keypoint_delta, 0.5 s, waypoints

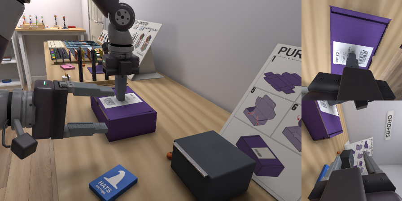R -83 189 366, 88 18 44, 16 -98 8, 70. L -76 242 570, -1 100 0, -90 -1 -44, 0. Base. Camera 318, 3 40 91, 100 -6 0

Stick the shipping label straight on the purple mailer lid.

R500501501501500499501500499 L494465506502501498502501498 B500500500
